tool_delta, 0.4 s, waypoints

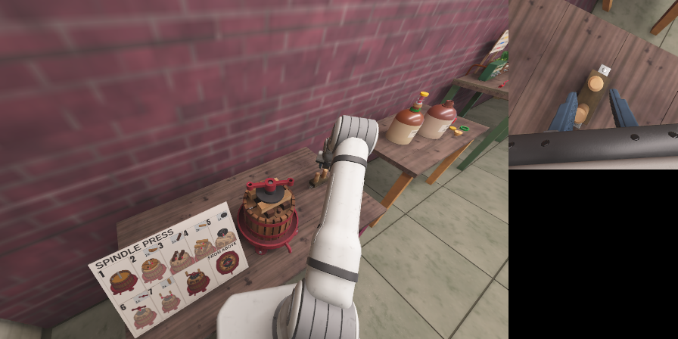R 383 714 766, 18 91 37, 89 1 -45, 43. Base. Camera 833, 0 69 73, 100 0 0

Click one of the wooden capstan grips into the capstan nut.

R507504511500503498500 B500500500
